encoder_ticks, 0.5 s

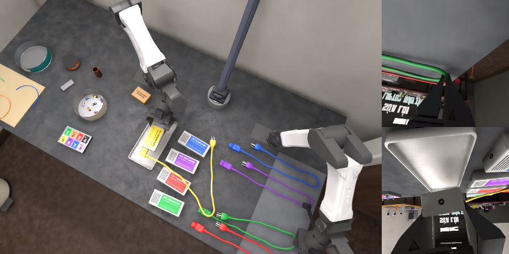R joints 57 -26 139 36 130 40, 262 -148 92, 75 -2 -66, -6 99 -9, 58. L joints -38 14 116 19 69 -28, 402 511 22, 60 1 -80, -6 100 -3, 6. Camera 431 87 962, -25 -13 -96, -46 89 0
2698,1749,3632,2462,3523,2501,58,1619,2208,3372,2259,2833,1730,6

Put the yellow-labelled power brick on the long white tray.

2645,1716,3689,2449,3455,2532,48,1619,2208,3372,2259,2833,1730,2
